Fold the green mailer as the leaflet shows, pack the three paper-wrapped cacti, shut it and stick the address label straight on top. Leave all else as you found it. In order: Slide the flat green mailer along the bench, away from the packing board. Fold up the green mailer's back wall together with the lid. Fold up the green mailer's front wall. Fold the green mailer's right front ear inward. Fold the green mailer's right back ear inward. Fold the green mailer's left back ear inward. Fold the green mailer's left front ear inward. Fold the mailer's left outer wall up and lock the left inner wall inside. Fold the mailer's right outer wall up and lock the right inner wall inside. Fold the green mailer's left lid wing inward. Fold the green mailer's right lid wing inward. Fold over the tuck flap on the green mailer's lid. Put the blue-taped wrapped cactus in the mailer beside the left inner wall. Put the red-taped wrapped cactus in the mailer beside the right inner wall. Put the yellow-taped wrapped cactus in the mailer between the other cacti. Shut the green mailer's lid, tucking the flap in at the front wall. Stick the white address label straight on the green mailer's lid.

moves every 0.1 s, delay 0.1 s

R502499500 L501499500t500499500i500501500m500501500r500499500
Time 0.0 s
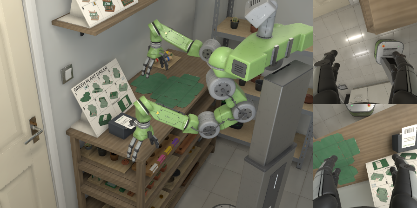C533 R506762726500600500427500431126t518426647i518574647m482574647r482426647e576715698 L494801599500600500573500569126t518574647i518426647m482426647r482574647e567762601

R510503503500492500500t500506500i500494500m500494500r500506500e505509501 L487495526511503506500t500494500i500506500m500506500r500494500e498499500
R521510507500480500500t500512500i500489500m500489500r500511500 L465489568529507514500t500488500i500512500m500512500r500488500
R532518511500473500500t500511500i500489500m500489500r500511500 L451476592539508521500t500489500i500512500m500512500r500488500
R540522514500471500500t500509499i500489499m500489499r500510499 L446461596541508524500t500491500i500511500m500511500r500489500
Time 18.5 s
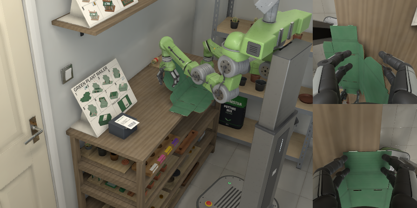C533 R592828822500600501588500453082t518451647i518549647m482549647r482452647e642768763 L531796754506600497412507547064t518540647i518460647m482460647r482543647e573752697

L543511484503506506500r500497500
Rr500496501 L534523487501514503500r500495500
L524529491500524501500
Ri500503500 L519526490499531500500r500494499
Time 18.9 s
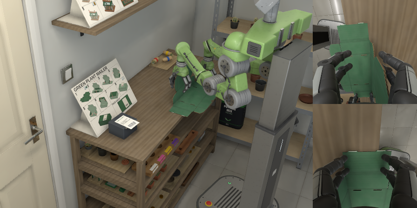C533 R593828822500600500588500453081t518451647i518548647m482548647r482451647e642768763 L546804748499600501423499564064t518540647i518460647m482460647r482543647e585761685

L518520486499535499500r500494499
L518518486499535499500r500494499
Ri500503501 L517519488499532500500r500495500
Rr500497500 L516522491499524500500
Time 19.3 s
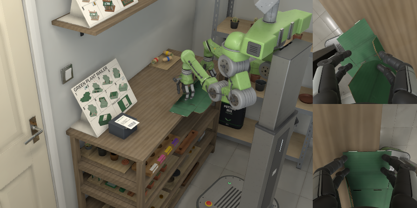C533 R593828822500600500588500453081t518451647i518548646m482548646r482451647e642768763 L553812741500600500465499594064t518540647i518460647m482460647r482540646e591764676

Rm500502501 L514522494500516499500
L510516497499509499500
hold
Lr500498501
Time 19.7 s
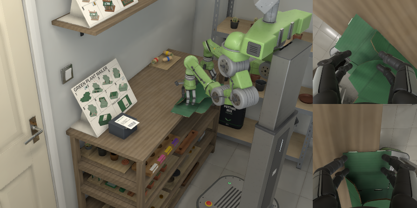C533 R592828822501600501589500454081t518451647i518548647m482549646r482451646e642768764 L557817739500600502479498598064t518540647i518460647m482460647r482539646e594766673

Ri500504501
Lr500499502
hold
Rm500501502
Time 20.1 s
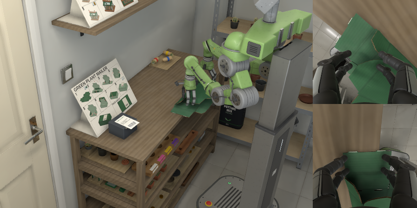C533 R592828822501600501589500454081t518451647i518549647m482549646r482451646e642768764 L557817739500600501479499598064t518540647i518460647m482460647r482538646e594766673

Rr500498502 Lr500500501
Ri500504500
L501502502499499500500r500501501
Rm500501501 L496492503499494500500
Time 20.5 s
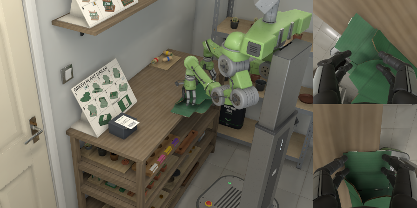C533 R592828822500600500589500454082t518451647i518549647m482549647r482451647e642768764 L557817739500600502479498598064t518540647i518460647m482460647r482538647e594766673

L489481505498487500500r500502501
L483473507498474500500r500502501
L479470509499464500500
L474477513499461500500
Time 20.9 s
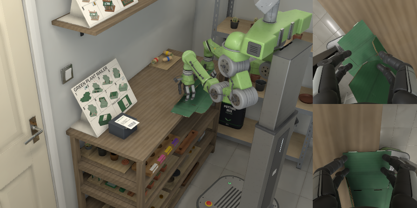C533 R593828822500600500589500454082t518451647i518549647m482549647r482451647e642768763 L552808741500600501453499588064t518540647i518460647m482460647r482541648e591763676

Rr500498500 L470487517500463500500r500500499
L468498516500469500500
R504517496 L467506512500476500500r500500499
R505508496 L466510498500486500500
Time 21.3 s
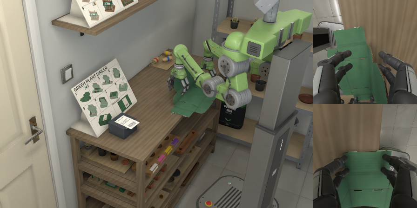C533 R593828822500600500589500454082t518451647i518550647m482549647r482451646e642768763 L539804746500600500416500554064t518540647i518460647m482460647r482540647e583761686

R506497496i500502500 L467510484
R506487496i500499500m500504501r500500501 L480505485
R504478497i500498500m500502500r500502501 L495500493
R503484497i500498500m500499499r500502500 L502499497
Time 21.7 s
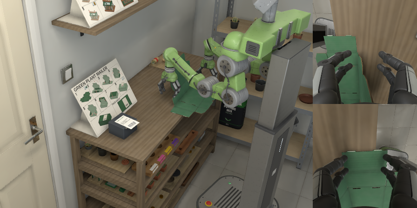C533 R594823821501600500588499453083t518451647i518551647m482550648r482449647e644766762 L527807743501600500412501547064t518540647i518460647m482460647r482540647e578763687

R502494498i500498500r500502500
Rr500502499
hold
hold
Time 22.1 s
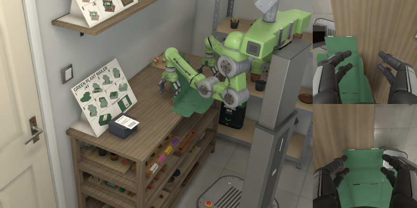C533 R595822821501600500588499453082t518451647i518549647m482549647r482451647e644766762 L528807742500600500412500547064t518540647i518460647m482460647r482540647e578763687

R500500499
L501500497
R500500499
L501500498
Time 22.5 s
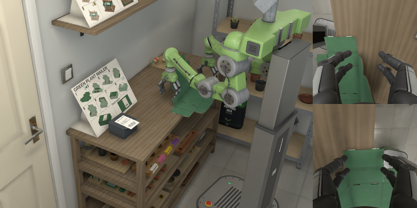C533 R595822821501600500588499453082t518451647i518549647m482549647r482451646e644766762 L528807742500600500412500547064t518540647i518460647m482460647r482540647e578763687

hold
hold
hold
B497494504
B491484513
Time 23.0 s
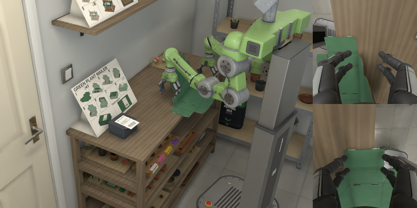C533 R594822821501600500588499453082t518451647i518549647m482549647r482451646e644766762 L528808742500600500412500547064t518540647i518460647m482460647r482540647e579763686

B484472522
B479461530
B475452536
B472447540
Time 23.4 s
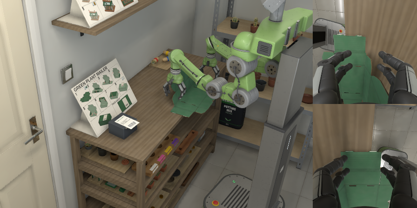C533 R600822822501600501592499461082t518451647i518549647m482549647r482451646e655766768 L541807738500600500408500539064t518540647i518460647m482460647r482540647e596763687

B472446542
B473448541
B475453537
B479461531
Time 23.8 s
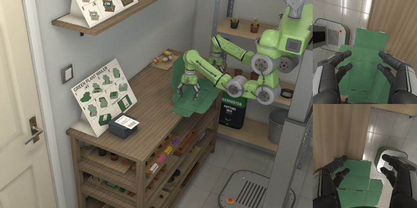C533 R607822826501600500596499471082t518451647i518549647m482549647r482451646e665766776 L558807735500600500404500529064t518540647i518460647m482460647r482540647e615763690

B484470524
B490481515
hold
hold
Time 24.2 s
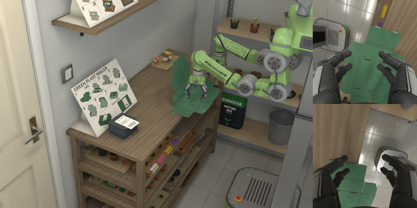C533 R611822828500600500597500478082t518451647i518549647m482549647r482451646e673766783 L567807735500600500403500522064t518540647i518460647m482460647r482540647e629763693

hold
hold
hold
hold
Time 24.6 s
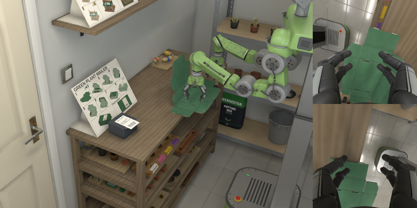C533 R609822827501600501597499477082t518451647i518549647m482549647r482451646e673766783 L565808733501600500403501523064t518540647i518460647m482460647r482540647e629763693

hold
hold
hold
R499499496500500501500r500501500 L498499499500498500500i500499500m500499500
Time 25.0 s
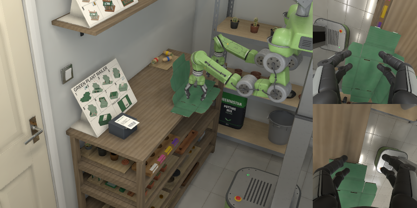C533 R610822828501600500597499477082t518451647i518549647m482549647r482451646e673766783 L567807734500600500403500523064t518540647i518460647m482460647r482540647e629763693

R500498485502502505500t500505500i500494500m500495500r500507500 L490494505500488500500t500506500i500494500m500494500r500506500
R500497472503504509500t500511500i500488500m500489500r500512500 L482489512500477500500t500510500i500490500m500490500r500509500
R499496461504504511500t500511500i500488500m500489500r500511500 L476486521500471500500
R497497454504504511500t500508500i500495500m500495500r500505500 L476487529500470500500r500505500
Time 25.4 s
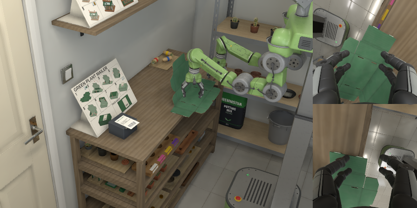C533 R609821817489599505596511473063t518460647i518540647m482540647r482461646e682770775 L559804739501600500400501493081t518549647i518452647m482452647r482548647e621761699

R496498451504504511500i500496500m500496500r500503500 L489497536500471501500
R496498450503504511500t500506499i500489499m500489499r500511499 L504509540500471501500
R498498449503504511500t500501500i500498500m500498500r500501500 L514518540501471501500
R498498450503504511500t500499500 L516523537501470501500
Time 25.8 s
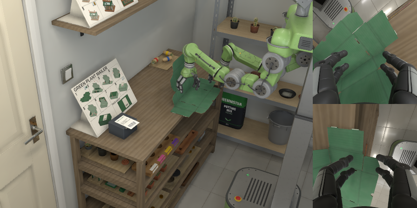C533 R607820795474596512591529469050t518466646i518532646m482533647r482468646e696776766 L558807756501600499413500451084t518550647i518450647m482450647r482550647e615763709

R498502451503504511500 L513532527501470501500
R496508455503504511500 L508539517501471501500
R493522470503504511500 L503537508501471500500
R490533486503504511500 L501528502501473500500
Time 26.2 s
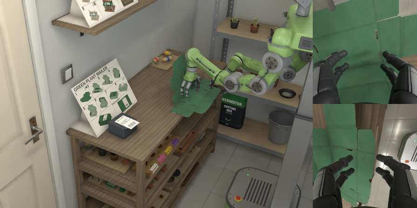C533 R605822779461590519584543466055t518464647i518535647m482536647r482464646e705779765 L561820765500600499438500422084t518550647i518450647m482450647r482550647e616770713

R486524499503504511500 L501521499501483501500
R485509506503503511500 L503518498
R490501505502502507500 L503516497
R497499502 L503514497500500500500
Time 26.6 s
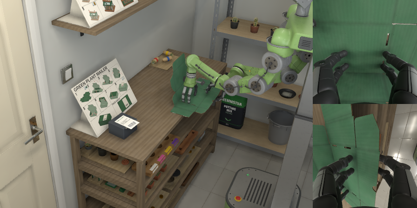C533 R599830778449582525574557464055t518464647i518536647m482536647r482464646e708784765 L561828765500600501455500410083t518550647i518451646m482451646r482550647e617775712

L503515497
hold
hold
Lm500498501
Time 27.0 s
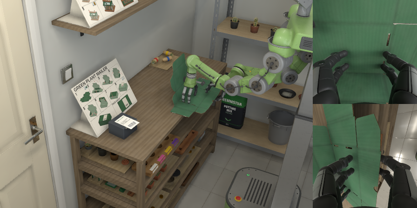C533 R599830778448582526573558464055t518464647i518536647m482536647r482464646e708784765 L561828765500600501456501410084t518550646i518451646m482451646r482550647e617775712

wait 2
R499500501 Lt500499501i500498502
R498500502
hold
Lm500497500r500500499
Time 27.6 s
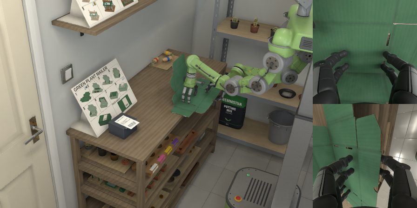C533 R599830779448582525573557464055t518464647i518536647m482536647r482464646e708784765 L561828765500600501456501410084t518550646i518451646m482451647r482550647e617775712

hold
Li500497501
R500497500
R501490500 Lm500497500r500500501
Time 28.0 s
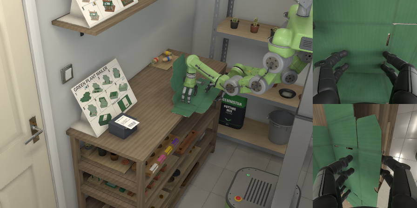C533 R599829779448582526573557464055t518464647i518536647m482536647r482464646e708784765 L561828765500600501456501410084t518550646i518451647m482451647r482550646e617775712

R499483501499500498500
R495478503497500495500 Lm500496500
R489475506496500491500 Li500497501
R483476508495500489500m500498499e460485501 Le504507498
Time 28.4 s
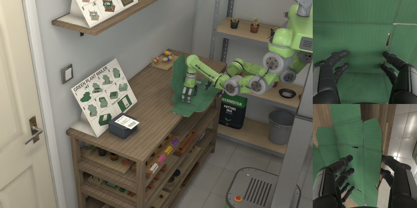C533 R598823780453585523576553462058t518464647i518538647m482538647r482464646e705783765 L561828765500600501456501410084t518550647i518451647m482450647r482550647e617775712

R479480510494500487500i500496499m500496499
R476485512493500486500
R473491513493500486500i500493499m500493499 Lm500499500
R471497514493500485500i500492499m500492499 Li500496501
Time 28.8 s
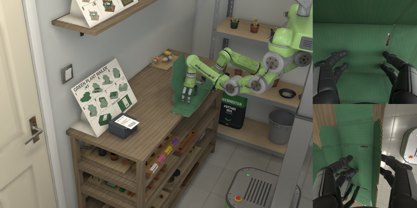C533 R590816784470594515585533458060t518464647i518540647m482540647r482464646e686776766 L561828765500600501456501410084t518550647i518451647m482448647r482550647e617775712

R472502514493500485500i500492499m500492499
R475507512493501486500i500492499m500492499 Lm500501500
R479510510493500488500i500491499m500491499
R483511509494500490500 Lm500502500r500500499
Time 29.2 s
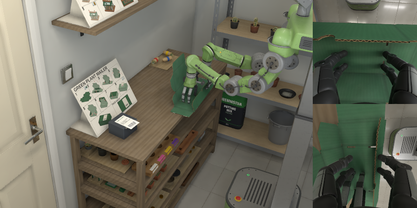C533 R580819789494600503589507456058t518464647i518538646m482538646r482464646e658766773 L561828765500600501456501410084t518550647i518451647m482448647r482550647e617775712

R489508506497500493500i500492499m500492499
R494504503 Lm500502500
R498502501500500500500 Lt500499501m500502500
Lm500503500r500500501
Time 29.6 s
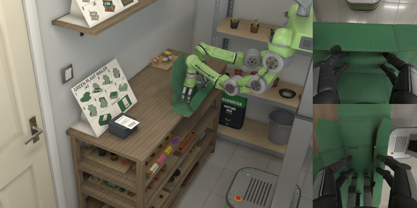C533 R577820790500600500590500456056t518464647i518536646m482537646r482464646e652763774 L561828765500600501456501410084t518550647i518450647m482449646r482550646e617775713

Ri500493500m500493500 Li500495501m500502500
Rm500493500 Lm500501500
R498502501
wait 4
Ri500493499
hold
hold
Lm500500501
hold
hold
hold
Rm500493499 Li500494500
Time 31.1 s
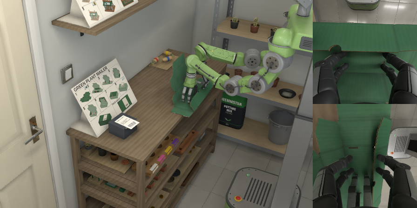C533 R577820790500600500590500456056t518464647i518536647m482536647r482464646e652763775 L561828765500600501456501410083t518550647i518450647m482450647r482550647e617775712

hold
R503499500500500502500 Lt500499500
R511494497499500504500 Lt500500499
R521492496498500506500
R529494498496500509500 Lm500501500
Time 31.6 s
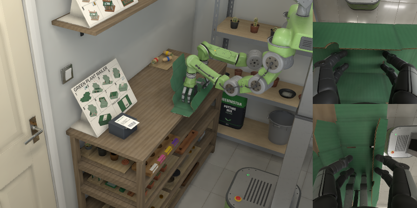C533 R582817789494600498590504456052t518464647i518532646m482531646r482464646e660765773 L561828765500600502456501410084t519549646i518450646m482450647r482550647e617775712

R534499504494500510500i500499500m500499500 Lt500500501
R536505512492500511500m500503500 Lm500501500
R535507522491500511500i500503500m500505500
R532507532491500510500i500505500 Lt500500501
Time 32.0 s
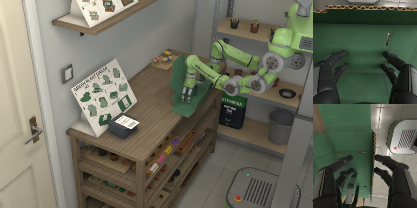C533 R595818792480597489588513455051t518464647i518531646m482531646r482464646e675771773 L561828765500600501456501410084t519550646i518450646m482450646r482550647e617775712

R525505533492500508500i500505501m500504501 Lr500500499
R516503527494500505500
R509502518496499502500 Li500494501
R503501508
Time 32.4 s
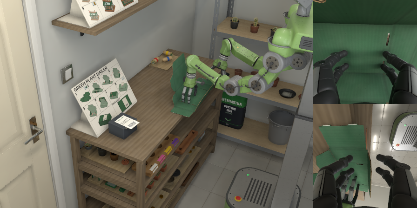C533 R604819804469593479587518453056t518464647i518536647m482536647r482464646e685774774 L561828765500600501456501410084t519550646i518450646m482450646r482550646e617775712

hold
hold
Lt499500501
hold
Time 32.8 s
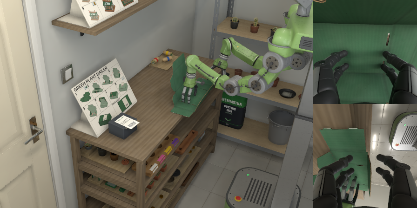C533 R605819805469593477587517454056t518464647i518536647m482536647r482464646e685774775 L561828765500600501456501410084t519550646i518450646m482450646r482550646e617775712

R500501502t500497500i500503500m500503500r500497500e500496501 Le504507497
R500504514499500499500t500493500i500507500m500507500r500493500 Lr500500501
R500506523499500498500
R494505509499499498500
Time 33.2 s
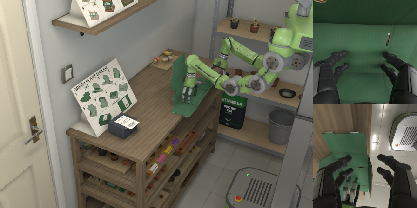C533 R605820809470593477587516454064t518460647i518540647m482540647r482460646e684773776 L561828765500600501456501410084t518550647i518450646m482450646r482550646e617775713

R486504491499499497500 Lt500500501i500493501
R477503493499499494500
R469503505498499492500e482496509 Le505502496
R464505506499499491500e458485520 Le505503497
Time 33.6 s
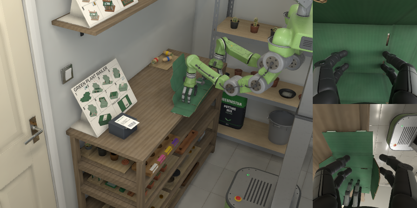C533 R598821809477594475589510455069t518457647i518543647m482544647r482457646e677772780 L561828765500600501456501410084t518550647i518450647m482450647r482550647e617775713

R464507498500499490500
R471507483502499494500m500497500
R480508472504500498500 Lm500499500
R487507471m500497500 Lt500500499i500492500
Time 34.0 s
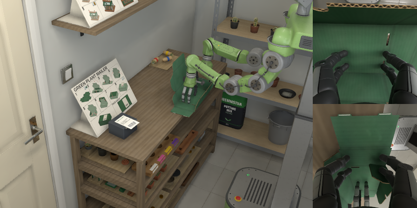C533 R585824805488596475590499456069t518457647i518543647m482544647r482457646e661766786 L561828765500600501456501410084t519550647i518451647m482451647r482550647e617774712

R491503480501500500500
R501500504498500499500 Lm500499500
R512497527496500498500
R518494537496500497500m500501500
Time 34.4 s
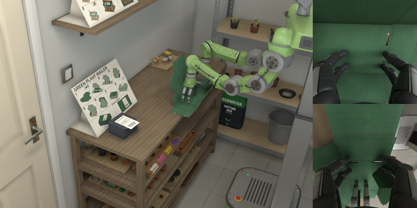C533 R584825802490596475590498457069t518457647i518543647m482541647r482457646e659767783 L561828765500600501456501410084t519549646i518450646m482450646r482549647e617775712

R518494539496500497500m500502500 Lt500501501
R512494538496499497500 Lr500501500
R504494536496499496500
R486494530496499496500 Lt499501501
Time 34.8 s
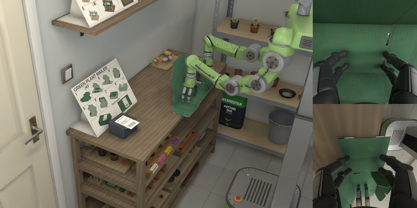C533 R590823818494595469590491458069t518457647i518543647m482542647r482457646e657762793 L561828765500600501456501410084t519550646i518450646m482450646r482550647e617775712

R470495520497500497500e463479527 Le504506498
R467496499497500497500e467487514 Le504505498
R474498481497500498500e479500499 Li500492501m500499501e504504498
R494501477501500502500e507523484
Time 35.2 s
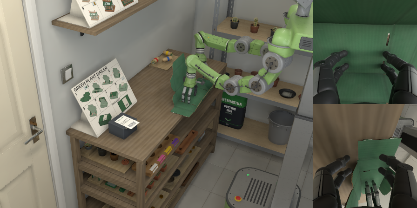C533 R579821822500593463590484459069t518457647i518543647m482543647r482457646e644754803 L561828765500600501456501410084t518550647i518451646m482451646r482550647e617774712

R515503481505501507500e533540475
R525506479507502508500e543543469
R524508473508502508500
R511510468507501505500
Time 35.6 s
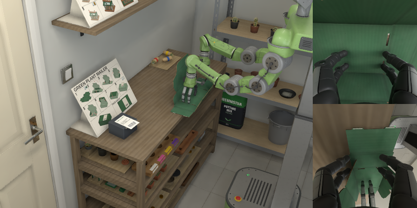C533 R585822813490595470590495456069t518457647i518543647m482543647r482455646e653767794 L561828765500600501456501410084t518550647i518450647m482450647r482550647e617774712

R494509466505500500500r500503501 Lm500498500
R482508462r500503501 Li500491500
R477507457501499499500
R482504466r500501500
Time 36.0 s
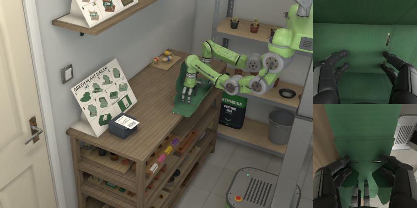C533 R581826796489597477590500456069t518457647i518543647m482543647r482458647e658775781 L561828765500600501456501410084t518550647i518451647m482451647r482550647e617774712

R492501484500500500500
Lt500500501m500498500
Rr500499500
R505499511
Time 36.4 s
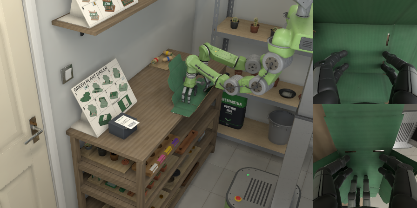C533 R579826791489597477590500456069t518457647i518543647m482543647r482459647e657775780 L561828765500600501456501410084t518549647i518450647m482450647r482550647e617774712

R512496526r500498500 Lt500501500
R517494536
R519494538m500501500r500497500
R514496528r500499500
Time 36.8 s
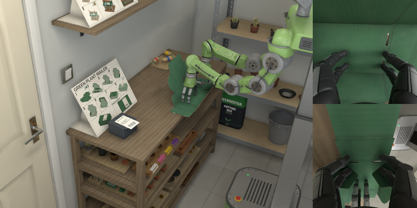C533 R584824803488597477590500456069t518457647i518543647m482543647r482458647e659774783 L561828765500600501456501410084t518549647i518450647m482450647r482550647e617774712

hold
R500500502
R499500500 Li500491500r500499500
Lt500502501
